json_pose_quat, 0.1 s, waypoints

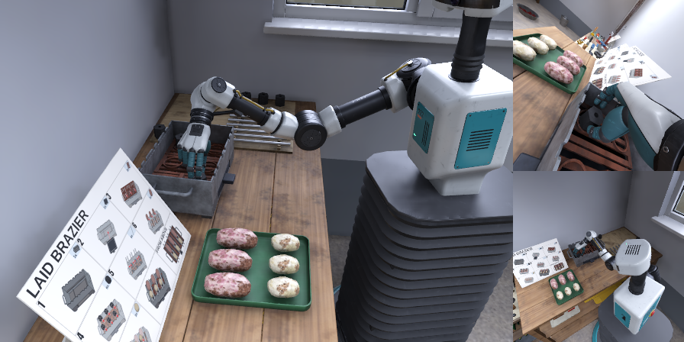R 661 -89 914, 7 25 -97, 26 93 26, 46, tips 15 17 125, 24 77 126, 6 77 125, -10 40 64, -22 40 56. Base. Camera 633 838 1561, -12 -82 -57, -99 12 3
{"arm": {"position": [0.661, -0.089, 0.914], "rotation": [0.017, 0.136, 0.982, 0.128], "gripper": 0.046, "thumb": [0.015, 0.017, 0.125], "index": [0.024, 0.077, 0.126], "middle": [0.006, 0.077, 0.125], "ring": [-0.010, 0.040, 0.064], "little": [-0.022, 0.040, 0.056]}, "base": [0.000, 0.000, 0.000]}

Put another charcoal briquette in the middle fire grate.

{"arm": {"position": [0.660, -0.099, 0.965], "rotation": [0.016, 0.136, 0.982, 0.127], "thumb": [0.014, 0.017, 0.125], "ring": [-0.010, 0.040, 0.066], "little": [-0.021, 0.040, 0.057]}}
